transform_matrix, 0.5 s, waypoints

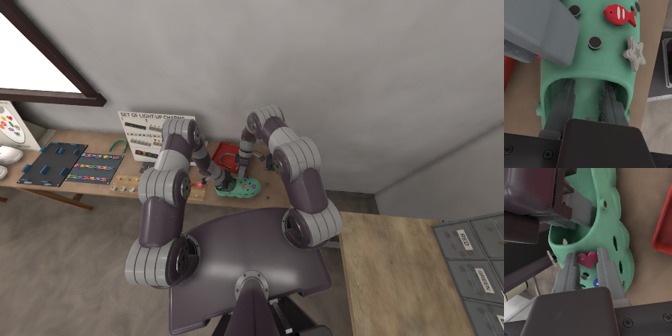R 403 -47 108, -44 31 -84, 83 -21 -51, 23. L 376 7 52, -13 -40 -91, -95 30 0, 30. Base. Head -13 61. Camera 7 -16 901, 47 -11 -87, -23 -97 0
right matrix: 0.337 0.835 -0.436 0.403 0.926 -0.212 0.311 -0.047 0.167 -0.509 -0.845 0.108; gripper: 0.023
left matrix: -0.276 -0.953 -0.128 0.376 -0.863 0.304 -0.403 0.007 0.422 -0.001 -0.906 0.052; gripper: 0.030
base: 0.000 0.000 0.000
head: -0.228 1.063

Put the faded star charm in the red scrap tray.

right matrix: 0.338 0.834 -0.436 0.400 0.926 -0.214 0.310 -0.046 0.166 -0.508 -0.845 0.102; gripper: 0.000
left matrix: -0.276 -0.953 -0.127 0.376 -0.863 0.304 -0.403 0.007 0.423 -0.002 -0.906 0.051
